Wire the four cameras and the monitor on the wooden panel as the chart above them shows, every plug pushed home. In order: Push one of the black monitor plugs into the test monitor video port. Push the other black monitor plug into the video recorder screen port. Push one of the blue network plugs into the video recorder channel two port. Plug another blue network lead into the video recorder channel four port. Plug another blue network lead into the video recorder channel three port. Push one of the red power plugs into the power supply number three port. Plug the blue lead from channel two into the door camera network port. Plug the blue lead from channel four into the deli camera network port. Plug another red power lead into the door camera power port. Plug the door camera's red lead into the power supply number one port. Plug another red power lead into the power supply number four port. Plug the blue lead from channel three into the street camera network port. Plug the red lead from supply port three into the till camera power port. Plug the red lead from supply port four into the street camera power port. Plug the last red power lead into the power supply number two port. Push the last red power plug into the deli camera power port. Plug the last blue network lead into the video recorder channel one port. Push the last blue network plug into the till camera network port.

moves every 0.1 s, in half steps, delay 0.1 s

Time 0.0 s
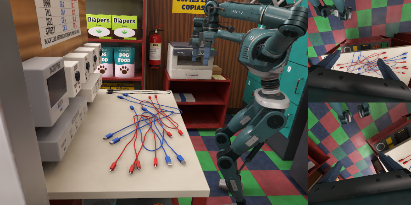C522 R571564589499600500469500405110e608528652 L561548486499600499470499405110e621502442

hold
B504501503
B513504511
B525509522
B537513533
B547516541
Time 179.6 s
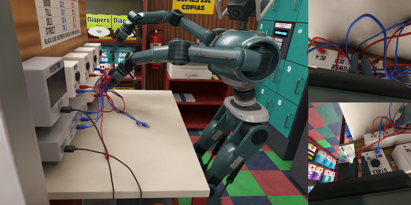C522 R445551558442582499503500400011e537505605 L440593505433574496505499400011e525533453

L486500500
L490500500
hold
L494498501
hold
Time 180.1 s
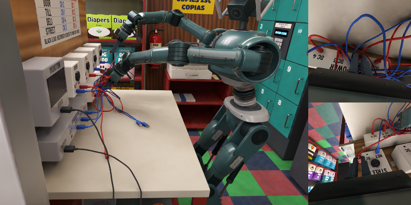C522 R446551558442582498503500400011e537505605 L437593505433575496505499400011e525535455

hold
hold
hold
hold
hold
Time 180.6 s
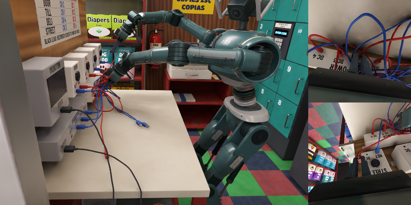C522 R446551558442582498503500400011e537505605 L437593505433575496505499400011e525535456

L490498500
L483498500
L478500500
L478500500
L478500500
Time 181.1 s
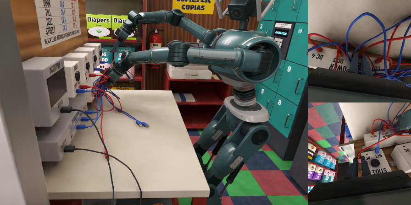C522 R446551558442582499503500400011e537505605 L436593505434575496505499400011e525536457

hold
hold
hold
L496500499
L503500499
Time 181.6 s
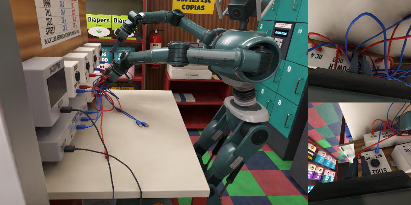C522 R446551558442582499503500400011e537505605 L435593505434575496505499400011e525536458

L504500501
hold
hold
R498508496
R494520488
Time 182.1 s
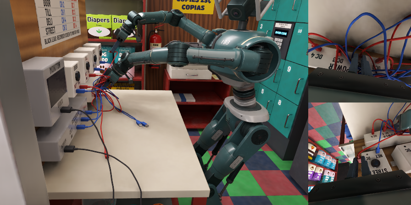C522 R445551558442582499503500400011e537505605 L435593505433574496505499400011e525535456

R490536479
R486544471
R482542470
R480534476497500501500
R477518487
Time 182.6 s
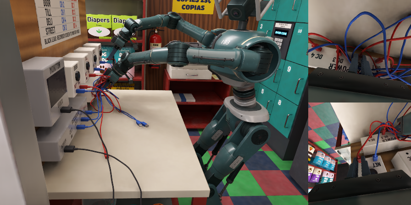C522 R440562552443582498503500400011e531510598 L435593505433574496504499400011e525535456

R476506496
R481500499
R486498500
R488498499
R488500499
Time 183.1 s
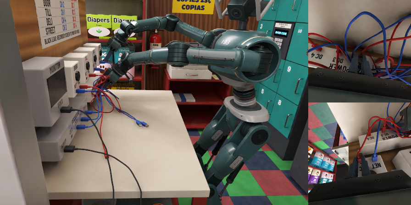C522 R436562551443582498503499400011e529512595 L435593505432574496504499400011e525536456

hold
hold
hold
R490504500
R483504500
R480504501
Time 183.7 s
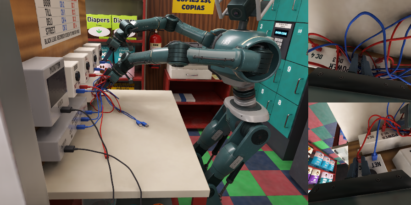C522 R435562551443582498503499400011e528513594 L435593505432574496504499400011e525536457

R478506500
hold
R486504500
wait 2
R496504499e501492498
R504504501
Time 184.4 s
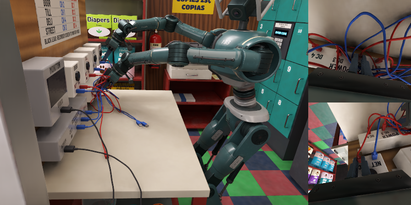C522 R434562551443582498503500400011e528513593 L435593505433574496504499400011e525536456

hold
R506504499
hold
hold
R500500500500500500500
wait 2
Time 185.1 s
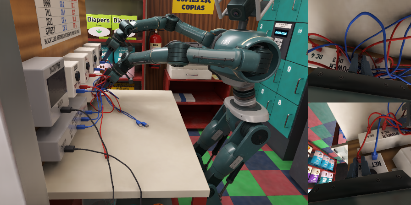C522 R434562551442581498503499400011e528512594 L435593505433574496505499400011e525535456

hold
R502500501500500500515 L503500499500500500515
hold
hold
hold
L501500503
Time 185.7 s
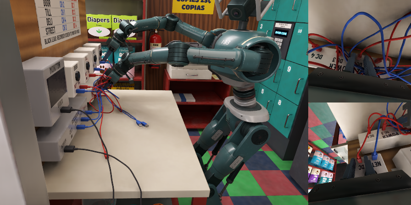C522 R434562551442581498503499400026e529512594 L436593504433574496505499400025e525535456

R503502499501500498500 L505498503
R504502501 L515496503
R504500501 L530494502
R504496501 L549492500
R507494500 L566490499
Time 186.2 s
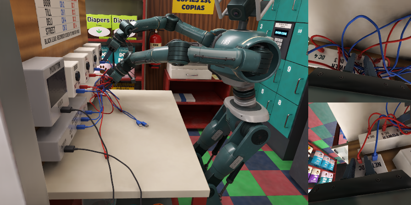C522 R435563551442582498503500400026e529512594 L440593505433574496504499400026e525533453

R509492501498500499524 L578492500499500497514
R512490501 L583490499
R514488500500500500500 L584486490498496499500
R517486500 L580482475499492497500
R519486501 L571472457499488497500
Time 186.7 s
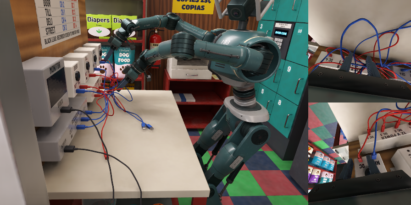C522 R438560551442582498503499400045e530510596 L460590505433574496505499400040e527525443

R520488502 L559462431501482496500
R523488501 L547460406502472494500
R526490501 L530466385502464494500
R529490500 L515476372499458494500
R530492502 L506486364499454494500
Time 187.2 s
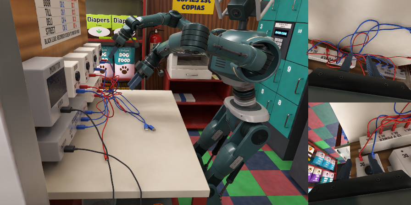C522 R444557551442582498503500400050e533507600 L475580484438576484526500403040e534517426

R532492503 L503492361501452496500
R533494501 L503496361502450497500e536498444
R533492501 L501500365501450498500
R532492503 L492508371501452498500
R532494503 L486522379502452497500
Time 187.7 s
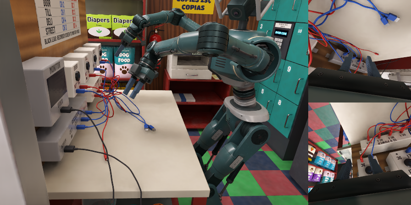C522 R453555552442582498503500400050e538503605 L476578447453579460565500424040e544516409

R530494502 L480532384502452497500
R529494500 L477536389502452497500
R526494501 L477538396504454498500
R523496501 L475540405504456498500
R519496501e513490506 L473544423503460499500
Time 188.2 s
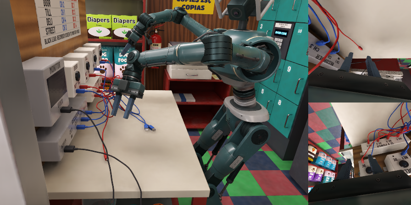C522 R461553552442582498503500400050e542502610 L471587415478581446592500461040e545524405

R514496500 L472546442502468501500
R512498501 L472546456500474500500
R507498500 L476540471500480500500
L483526486499490502500
R503500499 L489512495499496502500
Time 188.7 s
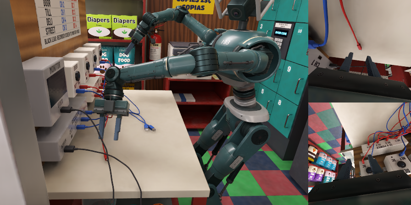C522 R465552552442582498503499400050e544500611 L465598399495582443600499490040e538533413

L496504499
hold
hold
hold
hold
L503512492500498500500
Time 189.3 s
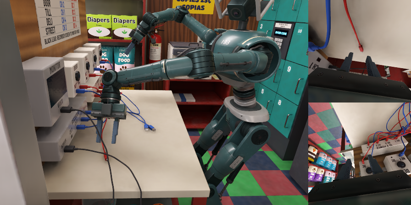C522 R466552552442582498503500400050e544500611 L464600398496582443600500492040e537535414

L507522486500496500500
L508528481500494500500
L507526483
L504528491500498500500
L502526497
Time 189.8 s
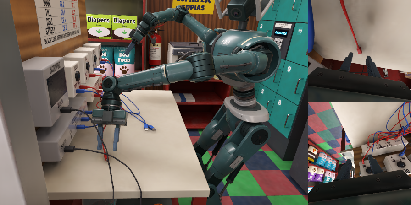C522 R466552552442582498503500400050e544500611 L465605395497582443600500495040e537538414

L502520501
L500512500
hold
hold
hold
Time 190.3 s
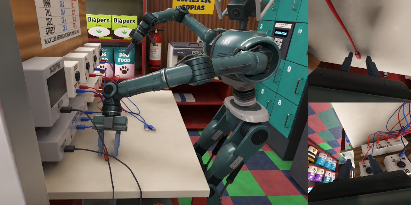C522 R466552552442582498503500400050e544500611 L465610394498582443600500496040e537540414

L500502500
L500504500
L500508500
L500508500
L500508500
L500510500
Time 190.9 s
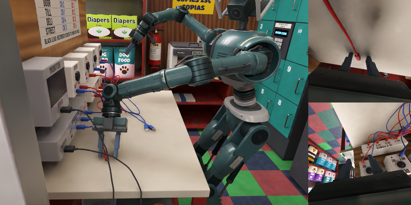C522 R466552552442582498503500400050e544500611 L465611394498582443600500496040e536541414

L500500500
hold
hold
hold
hold
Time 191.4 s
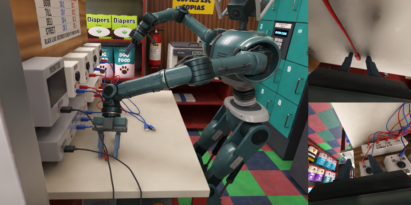C522 R466552552442582498503500400050e544500611 L465611394498582443600500496040e536541415

hold
L500502500
L499502502500500500460
hold
hold
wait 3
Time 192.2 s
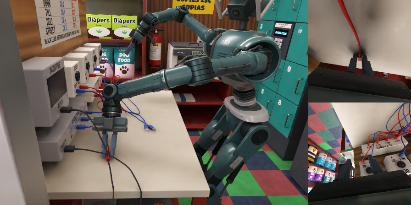C522 R466552552442582498503500400050e544500611 L465611394498582442600500496012e536541415

hold
hold
L501498498
L503490499502502501500
L508470503502508501500
L512452511500514500500
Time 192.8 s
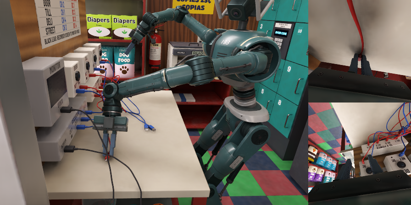C522 R465552552442582498503500400050e544500611 L466609394497582443600500494011e537540414

L517436524500524500500
L522428539500534500500
L523424552498540499500
L520424562498544499500
L513430577500544500500
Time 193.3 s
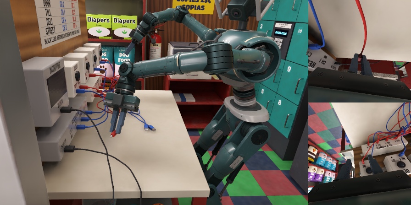C522 R466552552442582498503500400050e544500611 L471591405480582446594500465011e546528403

L507436589500544500500
L500440602500544500500
L497442607500542500500
L497444610500542500500e485466529
L498446613501542498500e485464533
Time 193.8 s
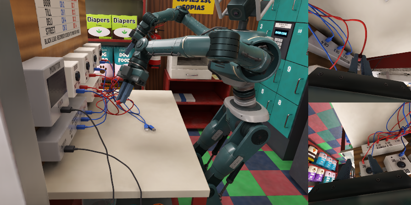C522 R466552552442582498503500400050e544500611 L472574431460582459572500430011e549519403

L497452610501540498500
L492458606500536500500
L485464604500534500500
L483470600500532500500
L481474598500530500500
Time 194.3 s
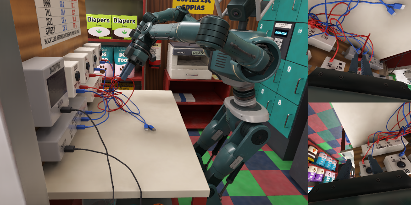C522 R466552552442582498503500400050e544500611 L468561464448582477540500408011e541511416

L480474596500528500500
L480474596502528501500
L480478593502526501500
L472482580500522500500
L462486569500520500500
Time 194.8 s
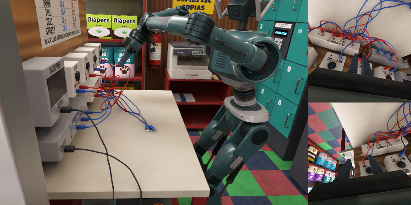C522 R466552552442582498503500400050e544500611 L462554489444582490516499401011e534510432

L453492558502516501500
L447494546501512503500
L448496540501508503500
L455496534501508503500
L469498525
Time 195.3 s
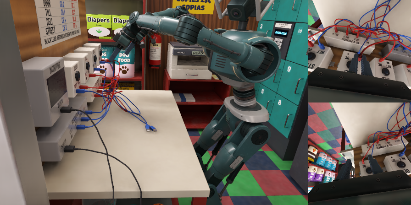C522 R466552552442582498503500400050e544500611 L449553502443582497505500400011e530513447

L482498512
L494498505500502500500
hold
L500500500
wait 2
L494512508
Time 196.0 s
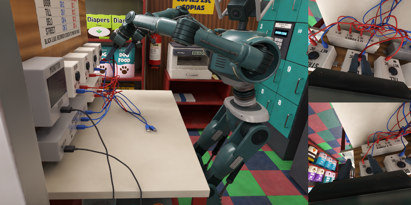C522 R466552552442582498503500400050e544500611 L447553504442582498503499400011e529514450

L490528518499498502500
L485544529
L478552531499498502500
L474538523
L472518510
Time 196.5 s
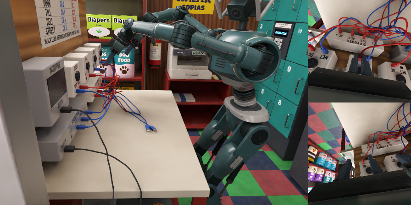C522 R466552552442582498503500400050e544500611 L443563510442581496504498400011e527521460

L473506504
L479502502
L486500500
L487500501
L488502499
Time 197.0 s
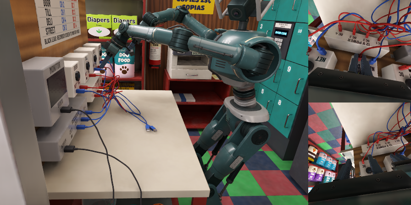C522 R466552552442582498503500400050e544500611 L438564510442581496505498400011e527523465

L490502500
hold
hold
L486502500
L480502501
L476502500
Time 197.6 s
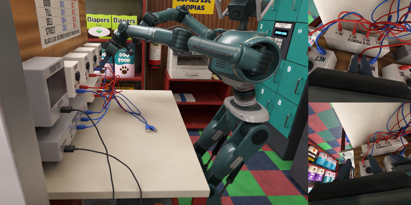C522 R466552552442582498503500400050e544500611 L437564510443582496505498400011e528524467

L476502500
L481502499
hold
hold
L492502502
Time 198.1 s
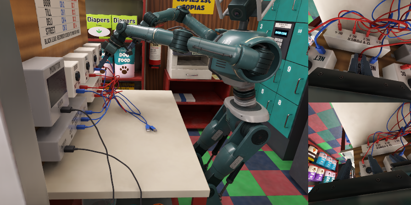C522 R466552552442581498503500400050e544500611 L436564510444582496505498400011e528525470

L502502501
L504502501
hold
hold
L502500501501500498515
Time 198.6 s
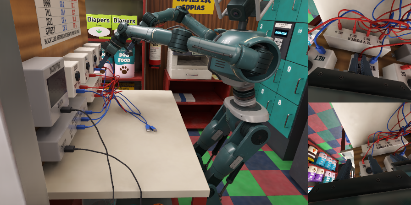C522 R465552552442582498503500400050e544500611 L436564510441581496504499400011e527523466

hold
hold
hold
hold
hold
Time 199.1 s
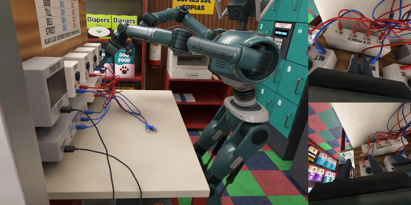C522 R465552552442582498503500400050e544500611 L436564510442581497505499400012e527524466

hold
hold
L501498498
L504496501
L509492501
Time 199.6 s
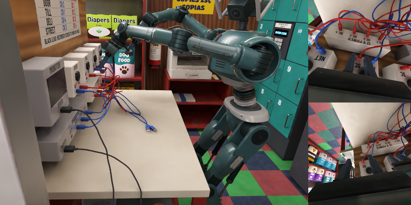C522 R466552552442582498503500400050e544500611 L437564510442581497504499400026e527523465

L520484499500498500500
L535476495500496500500
L555470487498488499500
L572468479499480497503
L585472471501472498500
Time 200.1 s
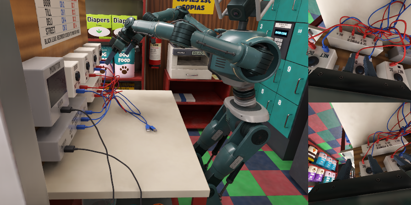C522 R466552552442582498503500400050e544500611 L447558509442581492511499401027e528517458

L591482463499464497500e519454455
L583502453499454497500e516464470
L572522448499446497500
L566538443499440497500
L565546440499436497500
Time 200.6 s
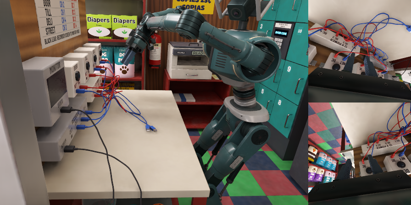C522 R466552552442582498503499400050e544500611 L469557497450581471549500413029e532508448

L565550440501434498500
L566552446501432498500
L561558450499432497500
L554566453499434497500e494512501
L549570454498434499500e493516503
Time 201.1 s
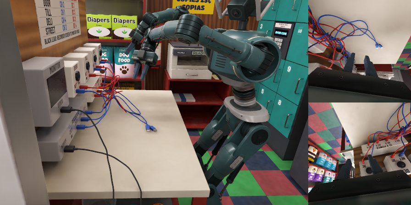C522 R465552552442582498503500400050e544500611 L487574481480582447593500464029e531511445

L544568460498434499500e489532498
L539572468501438498500
L530572474500446500500
L520564482500456500500
L512554489500466500500
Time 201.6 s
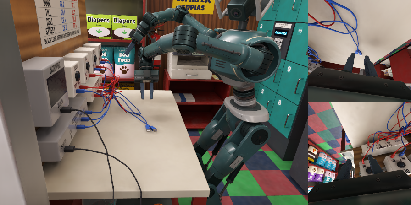C522 R466552552442582498503500400050e544500611 L497593473510582444598500517029e528522443

L506538495500478500500
L504520498500490500500
L500508500
hold
L500500500
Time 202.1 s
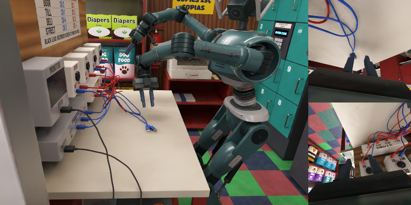C522 R466552552442582498503500400050e544500611 L498599472516582445596500528029e527526443

hold
hold
B500504500
B500511500
B500519500
B500525500
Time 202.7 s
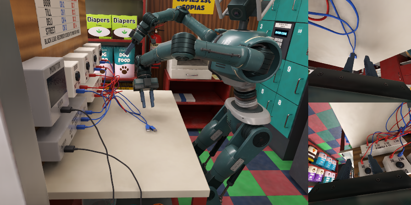C522 R466552550442582498503499400050e544500609 L498598469516582445596500528029e527526441

B500530500
B501531500
B501531500
B500528501
B500523501
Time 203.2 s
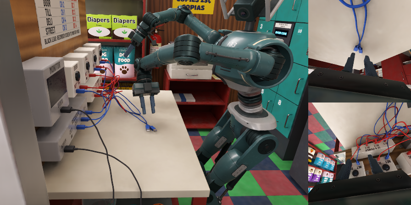C522 R466552531442582498503500400050e545500590 L498599450516582445596500528029e528526422

B500516500
B500509499
hold
hold
hold
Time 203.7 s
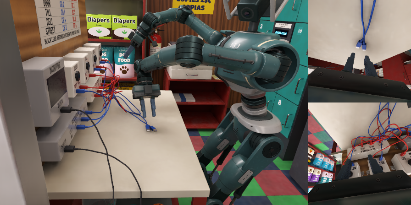C522 R467552527442582498503500400050e545500585 L499599446516582445596500528029e528526418

hold
hold
L498508489500506500500
L496516478500512500500
L494524467500516500500
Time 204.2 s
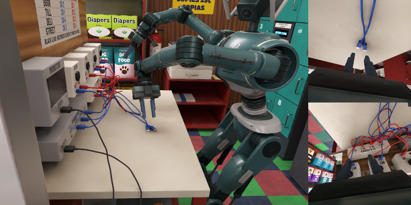C522 R467552527442582498503499400050e545500586 L498600445514582444597500524029e528526417

L493528461500520500500
L492526465500518500500
L494522474500514500500
L496522488
L499524497
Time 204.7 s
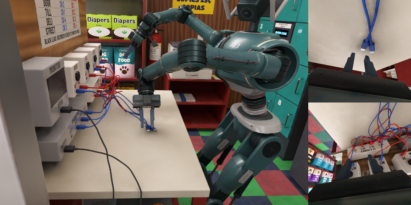C522 R467552527442582498503500400050e545500585 L497607436506582443600500510029e529528411

L500520500
L500514500502500501507
L502508504
L506502509500500500519
L510500514
